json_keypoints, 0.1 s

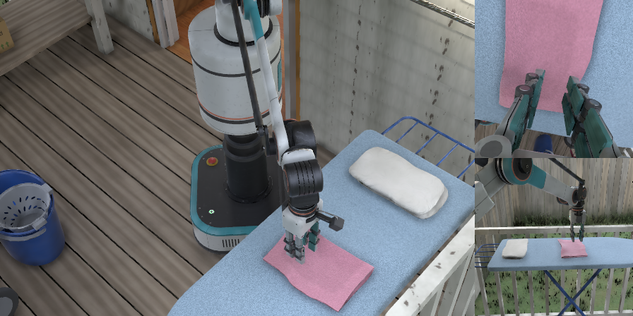R 152 -821 966, -1 -1 -100, -68 -74 2, 35. Camera 83 -1707 2304, -4 66 -75, 100 -1 -7
{"arm": {"points": [153.3, -819.1, 1085.7, 170.7, -800.5, 965.3, 133.6, -840.7, 966.1]}}

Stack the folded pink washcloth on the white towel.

{"arm": {"points": [171.5, -776.8, 1091.2, 185.2, -762.1, 969.8, 148.0, -802.1, 973.0]}}
